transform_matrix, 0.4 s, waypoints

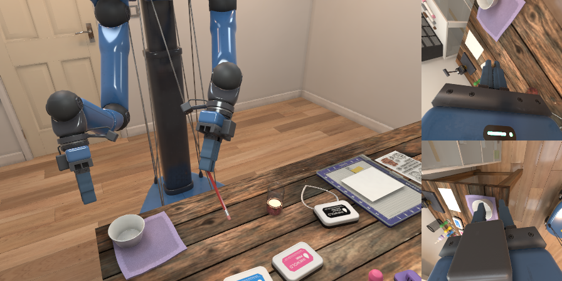R 593 -421 108, 44 -1 -90, -89 -13 -43, 32. L 695 -148 172, 43 -47 -77, -39 67 -63, 6. Camera 1212 -363 558, -80 35 -49, 42 91 -4
right matrix: 0.112 -0.892 0.438 0.593 -0.991 -0.130 -0.012 -0.421 0.068 -0.433 -0.899 0.108; gripper: 0.032
left matrix: -0.815 -0.395 0.425 0.695 -0.572 0.670 -0.473 -0.148 -0.098 -0.628 -0.772 0.172; gripper: 0.006

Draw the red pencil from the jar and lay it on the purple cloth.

right matrix: 0.112 -0.892 0.438 0.593 -0.991 -0.131 -0.011 -0.421 0.067 -0.433 -0.899 0.108
left matrix: -0.885 -0.011 0.465 0.685 -0.241 0.866 -0.438 -0.199 -0.398 -0.499 -0.770 0.135; gripper: 0.000
